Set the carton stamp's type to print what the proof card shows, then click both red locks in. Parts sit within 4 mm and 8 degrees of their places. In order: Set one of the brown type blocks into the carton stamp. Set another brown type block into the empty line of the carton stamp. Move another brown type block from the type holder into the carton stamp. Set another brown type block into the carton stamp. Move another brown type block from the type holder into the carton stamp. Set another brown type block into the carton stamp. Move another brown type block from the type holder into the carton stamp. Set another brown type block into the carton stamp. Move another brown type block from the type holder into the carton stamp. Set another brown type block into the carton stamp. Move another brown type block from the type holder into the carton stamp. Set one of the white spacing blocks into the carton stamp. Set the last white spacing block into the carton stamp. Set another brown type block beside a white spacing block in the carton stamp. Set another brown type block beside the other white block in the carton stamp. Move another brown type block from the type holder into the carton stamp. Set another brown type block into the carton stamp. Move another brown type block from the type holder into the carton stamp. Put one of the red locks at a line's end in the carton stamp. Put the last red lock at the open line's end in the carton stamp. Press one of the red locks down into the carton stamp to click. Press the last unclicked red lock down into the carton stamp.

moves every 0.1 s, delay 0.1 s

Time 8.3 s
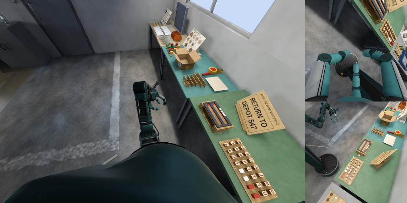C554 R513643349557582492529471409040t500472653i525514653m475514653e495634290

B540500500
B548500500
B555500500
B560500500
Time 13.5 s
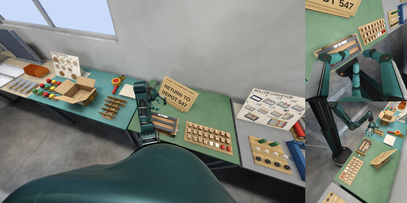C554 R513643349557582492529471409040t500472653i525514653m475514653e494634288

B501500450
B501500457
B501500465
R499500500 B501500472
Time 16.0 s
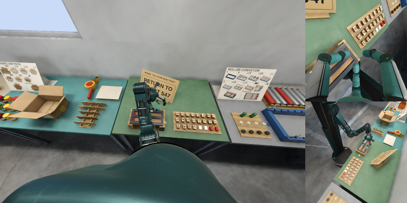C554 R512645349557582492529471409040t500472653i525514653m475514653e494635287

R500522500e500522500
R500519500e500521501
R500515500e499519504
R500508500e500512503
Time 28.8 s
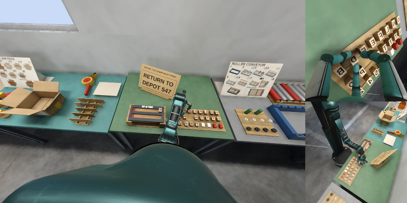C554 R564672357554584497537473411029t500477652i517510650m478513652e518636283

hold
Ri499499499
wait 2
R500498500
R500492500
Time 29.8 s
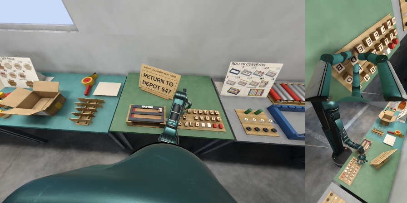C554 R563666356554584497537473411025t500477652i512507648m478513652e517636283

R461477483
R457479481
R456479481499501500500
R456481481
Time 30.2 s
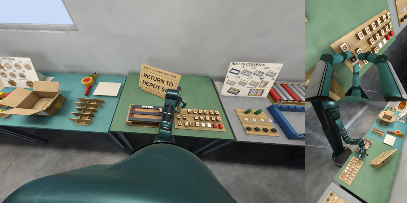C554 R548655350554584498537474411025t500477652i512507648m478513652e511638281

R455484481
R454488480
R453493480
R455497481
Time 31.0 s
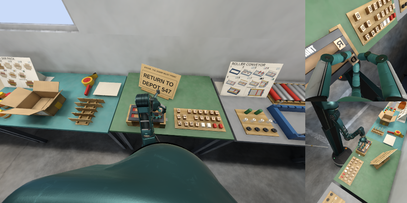C554 R513649335554584497536473411025t500477652i512507648m478512652e497641274

hold
R500501500
hold
hold
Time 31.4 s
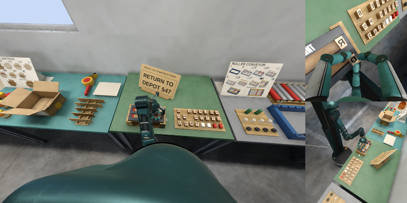C554 R513651334554584496536473411025t500477652i512507648m478513652e497642272

R500501501
R500502501500499501500
R501504501
R501505500
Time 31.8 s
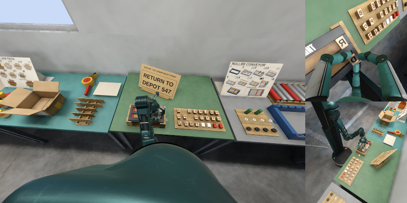C554 R512652335554584496537473411025t500477652i512507648m478513652e497642272

R501505500
R501505500
R502505500
R502505500
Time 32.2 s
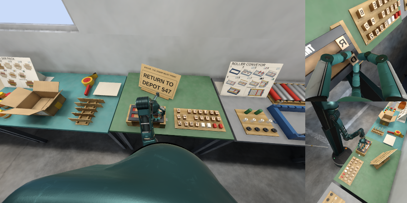C554 R513654335554584497537473411025t500477652i512507648m478512652e498643271

R502503500
R502501500
hold
hold
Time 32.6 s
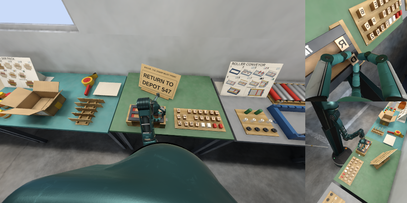C554 R514655335553584497537473411025t500477652i512507648m478513652e498643270

hold
Rt500504499m506497498
Rt500499500m501500500
Ri501501500m499500500
R500499500t500499500i502501500m499501500
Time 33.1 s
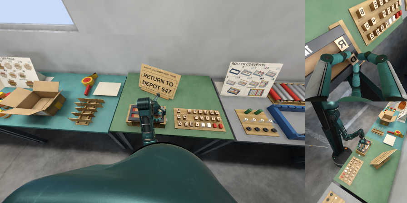C554 R514655335553584497537473411026t500475653i512507648m478513652e498643270

Rt500498499i503502500m498501499
Rt500498500m498501500
Rt500498500m498501500
Ri505503502m499500500
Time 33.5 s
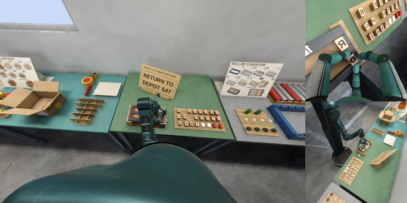C554 R514655335553584497537473411031t500473652i515508648m475514652e498643270

Rt500499500i507504503
R500500499t500499500i507504503
R501495499i506503502
R501487500i504502502
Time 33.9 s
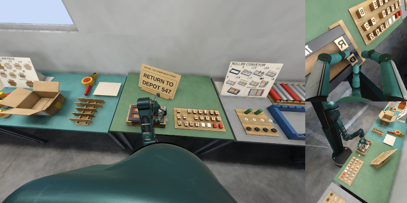C554 R514655334553584497537473411038t500472652i521512651m475514652e498643270

R509483504
R525486509
R539493514
R547500517
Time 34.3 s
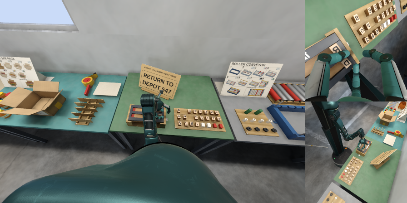C554 R521649337553584497537473411040t500472652i524514652m475514652e500642275

R549506517500501499500
R549511517
R547514517
R547516517
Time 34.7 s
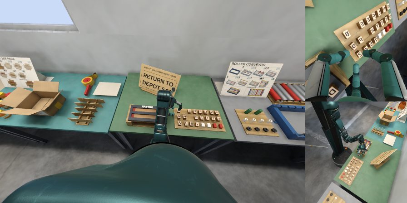C554 R541652344554584496536472411040t500472652i524514652m475514652e507640279

R547517517
R547517517
R546516517501500499500
R544515516
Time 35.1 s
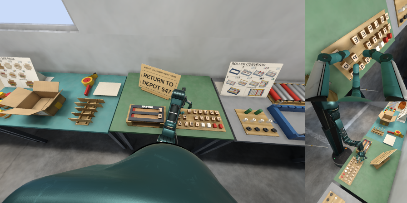C554 R561659351554584495536472411040t500472652i524514652m475514652e516637282

R535515513
R522515508501500500500
R510511504
R503505502
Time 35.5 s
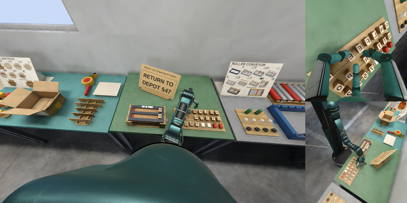C554 R574666356554584495535473410040t500472652i524514652m475514652e522634286

hold
hold
hold
R501504498500499500500
R502508497
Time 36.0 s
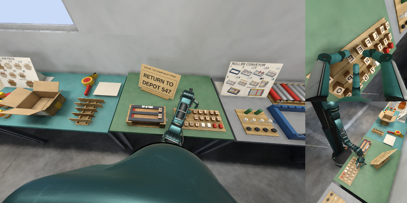C554 R575666356554584496535473410040t500472652i524514652m475514652e523633286

R502511497500499500500
R501511499
R500509499
R500505500
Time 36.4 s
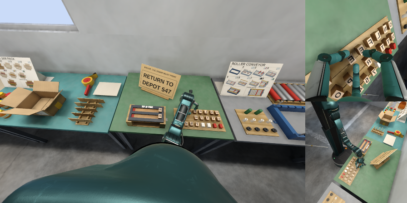C554 R575670355554584497536473411040t500472652i524514652m475514652e523635284

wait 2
R500500500
hold
Rt500503500i498499500m501499500
Rt500505500i496498500m503498500
Rt500505500i496498500
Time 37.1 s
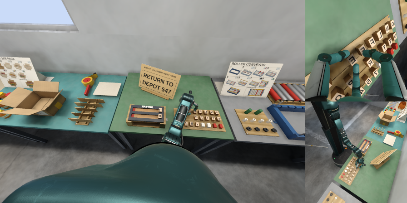C554 R575672355554584497536473411039t500472652i524514652m475514652e522635284

Ri496498500m503498500
Rt500502499i498499499m502499499
Rt500505497i495497497m507496497
Rt500508496i491495495m510494495
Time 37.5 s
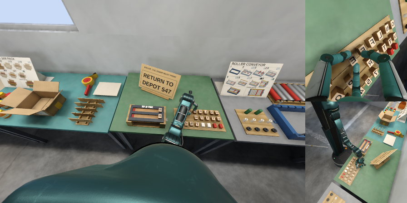C554 R575672355554584497536473411033t500476653i520511652m477513652e522635284

Rm510494496
Ri495497498m510494496
Rt500507498
hold
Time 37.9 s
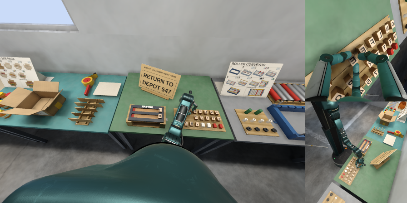C554 R575672355554584497536473411025t500477651i512507648m478513651e522635284

hold
R500498500
R500490500
R498481500
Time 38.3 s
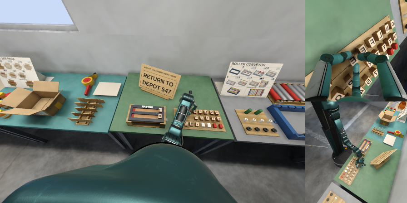C554 R575672355554584497536473411024t500477652i511506648m478513651e523635284

R485474499
R469472497
R456474495499500500500
R449478494
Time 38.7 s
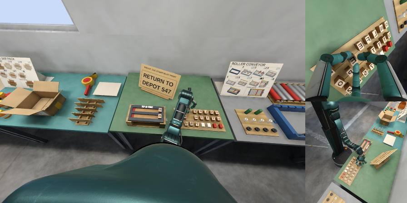C554 R569662355554584497536473411024t500477652i511506648m478513651e520635284

R445480494
R445481494
R445482494
R445484493
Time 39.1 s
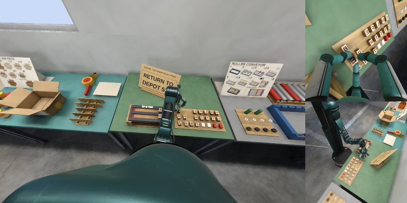C554 R547653352555584497537473411024t500477652i511506648m478513651e511636284

R443488493
R443493494
R444497494
R449501494500501500500
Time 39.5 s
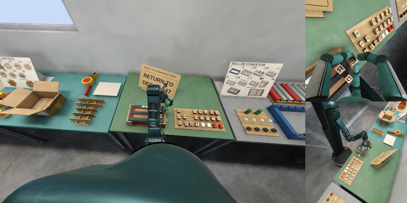C554 R523647349555584497536473411024t500477652i511506648m478513651e501637285

R466508496
R485514498
R496511500
hold
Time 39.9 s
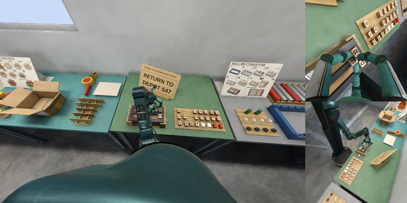C554 R508650348555583496535473411024t500477652i511506648m478513651e495637283

hold
R500500500
hold
R501502500500499501500
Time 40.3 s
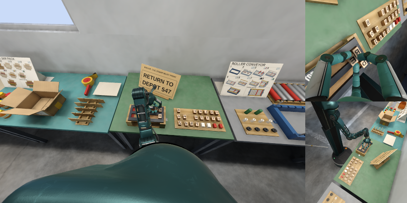C554 R508651348555584496536473411024t500477652i511506648m478513651e494638282

R502503501
R503504501
R502505500
R501506500
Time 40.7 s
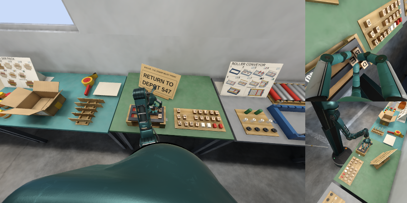C554 R508653348554584497537473411024t500477652i511506648m478513651e495638282

R501505500
R502505500
R502504500
R502503500
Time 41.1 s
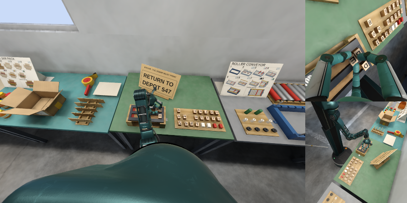C554 R509655348554584497537473411024t500477652i511506648m478513651e495638281

R502501500
hold
hold
Rt500506498m507496498
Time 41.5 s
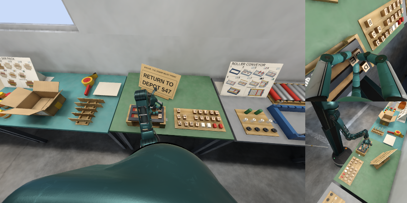C554 R510656348554584497537473411024t500477652i511506648m478513652e496639280

Rt500502499m503499499
Rt500499500m499500500
Rt500499500i501501500
Rt500498500i502501500m499501500
R500500500t500498500i503502501m498501500
Rt500498500
Ri502501500
Rt500498500i507504502
R500499500i508505503m501500500
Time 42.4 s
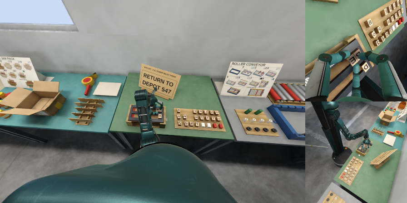C554 R510655348554584497537473411031t500473652i514508648m475514652e496639280

R500498500i508505503
R501491500i506503502
R504484500
R518484501i502501501
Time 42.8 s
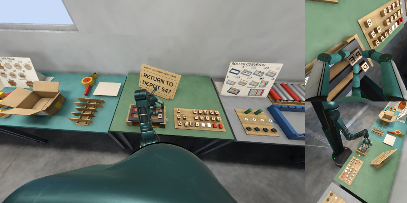C554 R510654348554584497537473411038t500472652i522513651m476514652e496638281

R534488503m500500501
R546494505
R551500505
R552506505
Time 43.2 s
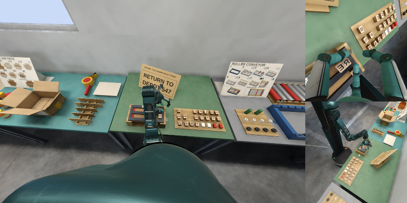C554 R522649349554584497537473411040t500472652i524514652m475514653e501637284

R552509505
R551511505
R551513505500501500500
R550515505
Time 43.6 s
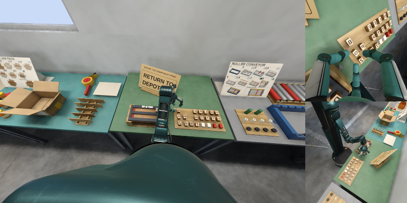C554 R544652351554584496536473411040t500472652i524514652m476514653e510637284

R550515505500500499500
R551514505
R550514505
R548514505
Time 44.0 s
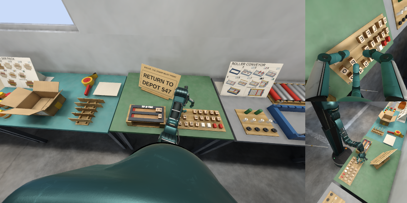C554 R566659353554584495536472411040t500472652i524514652m476514653e519635285

R543513504
R531513503501500500500
R517512501
R506508501
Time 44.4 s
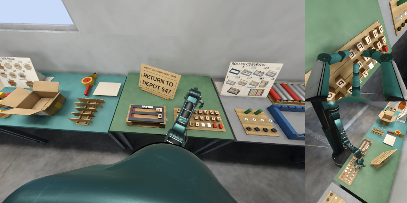C554 R583664355554584495535472411040t500472652i524514652m476514653e528631287

hold
R500500500
hold
hold
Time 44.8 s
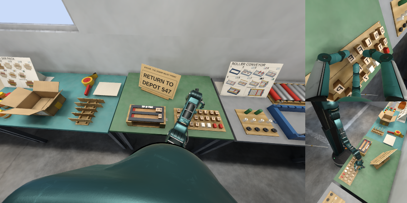C554 R585666355554584496535473411040t500472652i524514652m476514653e528631287

hold
R500504499
R501508499500499500500
R501511499
R501511500500499500500
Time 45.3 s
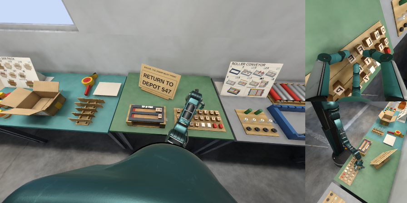C554 R585668355554584496536473411040t500472652i524514652m476514653e528631286

R500508500
R500505500
hold
hold
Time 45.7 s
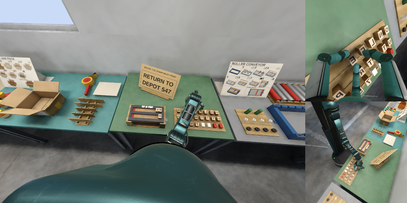C554 R586672355554584496537473411040t500472652i524514652m476514653e528632286

hold
Rt500504500i496498500m505497499
hold
Rt500504500i496498500m505497500
Rt500501499i499499499m502499499
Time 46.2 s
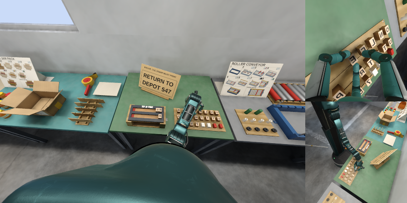C554 R586672355554584496537473411035t500474652i522513652m478513652e528632285

Rt500504498i496497498m506497497
Rt500508497i492495496m510494495
Rt500509497i492495496
Rt500509497m510494496
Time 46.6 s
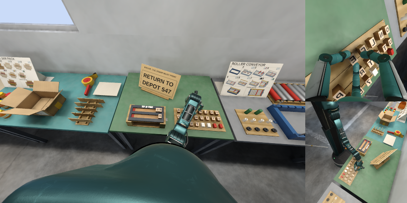C554 R586672355554584496537473411029t500475652i517510650m480512652e528632285

Ri497498499
hold
R500495500
R500487500
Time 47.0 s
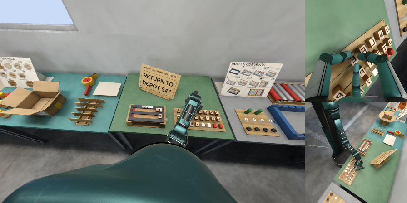C554 R586672355554584496537473411024t500476652i511507648m479512652e528632285

R494480499
R483475496
R470476492
R459480489
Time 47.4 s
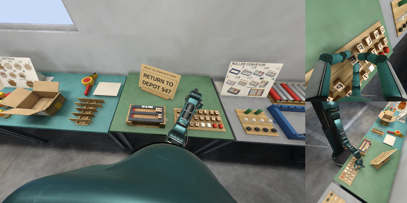C554 R582664354554584497537473411024t500476652i511506648m480512652e527632286

R452485487
R451486487
R451487487499501500500
R451487488
